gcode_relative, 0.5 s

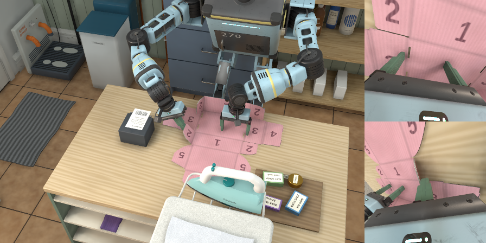R 611 -152 46, 0 48 -88, 0 -88 -48, 0. L 549 61 15, 0 0 -100, 1 -100 0, 100. Base. Camera 1757 224 1363, -65 -22 -73, -28 96 -4

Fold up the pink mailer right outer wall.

T1 G91 G1 X0.0 Y48.6 Z3.5 A-9.5 B0.1 C0.1 S0.0
